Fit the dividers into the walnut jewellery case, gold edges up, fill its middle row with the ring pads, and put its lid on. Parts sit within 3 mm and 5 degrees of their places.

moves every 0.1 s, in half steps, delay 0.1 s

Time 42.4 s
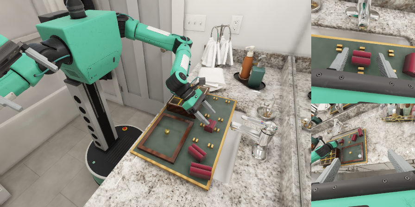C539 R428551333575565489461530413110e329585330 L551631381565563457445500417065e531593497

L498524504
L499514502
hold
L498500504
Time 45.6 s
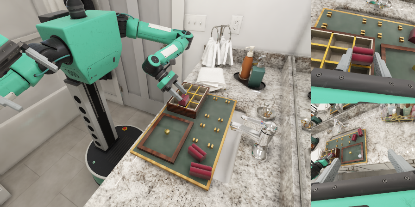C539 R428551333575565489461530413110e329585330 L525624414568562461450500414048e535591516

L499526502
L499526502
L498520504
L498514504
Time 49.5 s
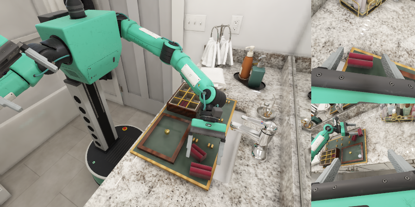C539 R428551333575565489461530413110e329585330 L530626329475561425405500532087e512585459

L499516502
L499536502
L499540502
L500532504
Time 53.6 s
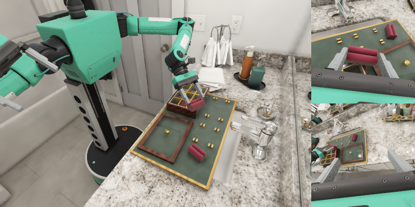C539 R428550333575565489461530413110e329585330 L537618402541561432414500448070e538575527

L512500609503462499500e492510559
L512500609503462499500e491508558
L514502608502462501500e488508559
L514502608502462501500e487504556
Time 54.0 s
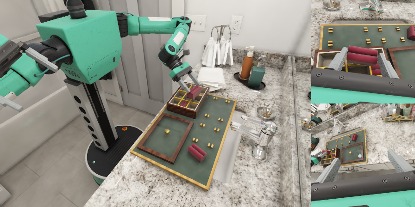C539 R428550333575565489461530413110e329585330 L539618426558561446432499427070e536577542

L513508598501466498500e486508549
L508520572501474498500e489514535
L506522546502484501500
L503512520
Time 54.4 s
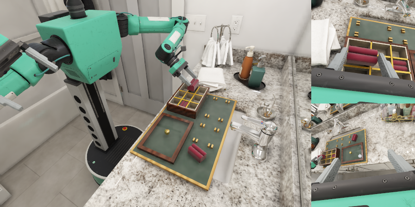C539 R428550333575565489461530413110e329585330 L541621444568561459449499414070e533578553

L501504507
hold
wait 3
L500500500
L501500498
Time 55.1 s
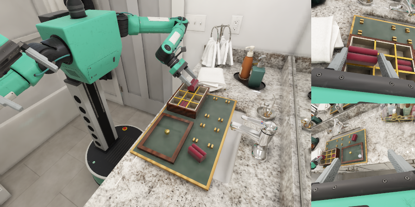C539 R428550333575565489461530413110e329585330 L541622445568561461450500413070e533579554

hold
hold
hold
L501502503
L501506503
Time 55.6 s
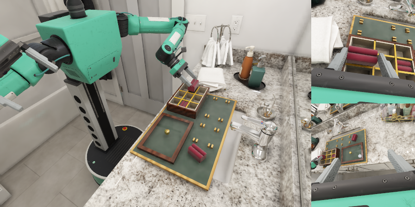C539 R428550333575565489461530413110e329585330 L541622444568561461450500413070e533579554

L501514503
L499522502
L499526502
L499526502
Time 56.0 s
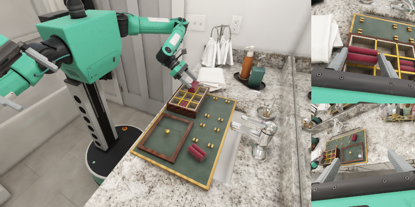C539 R428550333575565489461530413110e329585330 L542625444568561461451500413070e533581554

L499522502
L498518504
L498510504
hold
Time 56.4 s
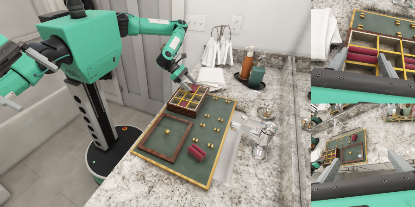C539 R428550333575565489461530413110e329585330 L542631444568561461450500413070e532584554

hold
L499498502500500500512
hold
hold
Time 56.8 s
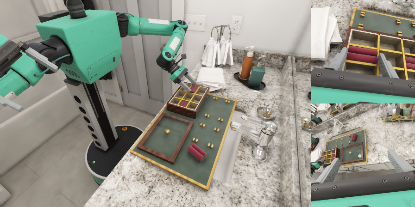C539 R428550333575565489461530413110e329585330 L542631444568561461450500413078e532584554

hold
hold
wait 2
L500468504e504480505
L505438512498502499500e503460517
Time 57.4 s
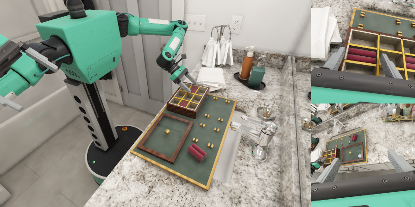C539 R428551333575565489461530413110e329585330 L542631444568562461450500413082e532584554

L523428530500510500500
L539432551500518500500
L551448567500522500500
L558462575500526500500
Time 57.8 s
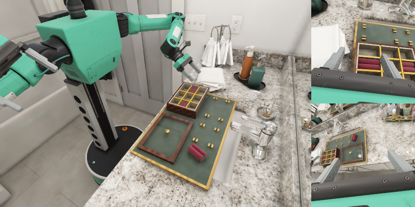C539 R428551333575565489461530413110e329585330 L548616452565561455443500418082e529575565

L562468577498528499500
L558472575498526499500
L549476563500522500500e448476563
L535482545500516500500e465480543
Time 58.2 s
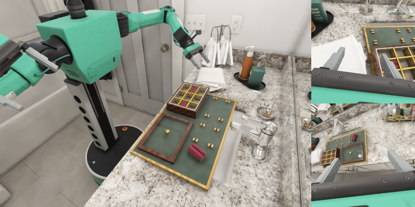C539 R428550333575565489461530413110e328585330 L562609470554561442426500432082e512567592

L518488522500508500500
L504496509
hold
hold
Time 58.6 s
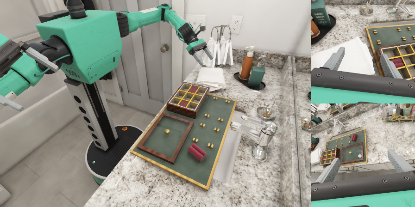C539 R428550333575565489461530413110e328585330 L565607473551561440424500435082e510565595

L497498501
hold
hold
L496500498
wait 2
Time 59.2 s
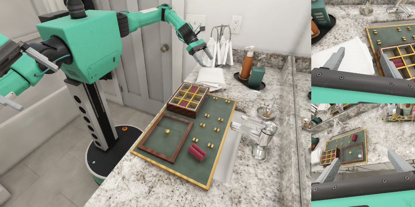C539 R428550333575565489461530413110e329585330 L565608472551561440424500435082e510565594

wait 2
R500500500
R504502497501498498500
R507506495503494499500
R511508492503492499500e508512497
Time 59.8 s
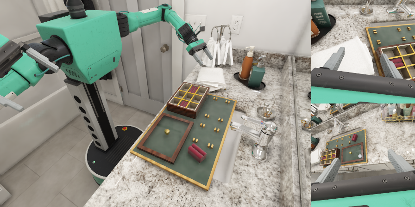C539 R429551333575565489462530413110e329586330 L565608472551561440424500435082e510565594

R517512489504492497500e515518497
R522514487506490496500e515518497
R525518486506486496500e515520497
R531522484505486496500e520524497
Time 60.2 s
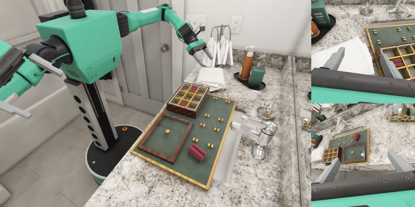C539 R433554330577564497468534412110e331589330 L565608472552561440424500435082e510565594

R536524482505484494500e524524497
R542528483505482494500e530528495
R550532485505482494500e530526493
R557536489505480491500e539526493
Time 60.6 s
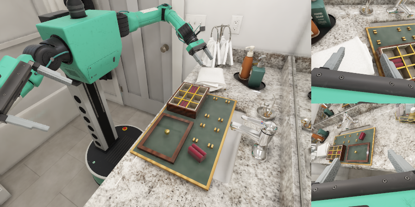C539 R441560326579561510481539410110e336594329 L565608472552561440424500435082e510565594

R563538492505480491500e542526492
R570540495505478491500e547524491
R574542500502478492500e552522491
R580546505500478491500e556520491
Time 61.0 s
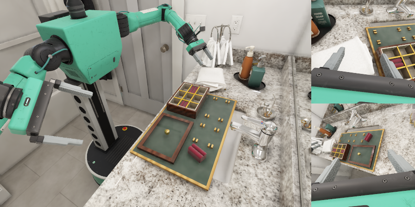C539 R456568324579555525499543410110e346600327 L565608472552561440424500435082e510565594

R587548511498478490500e561516491
R588548516497478489500e563512492
R591548524496478491500e565506491
R593548529493478492500e568502490
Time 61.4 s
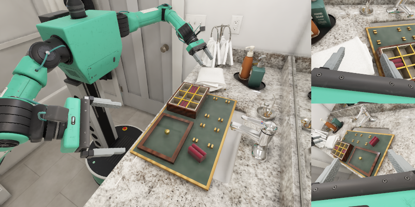C539 R475579326577550539518542411110e358603325 L565608472552561440424500435082e510565594

R589548532490478493500e568496490
R586548535489480495500e567492492
R582546537488482494500e566488493
R576546536485482495500e564484494
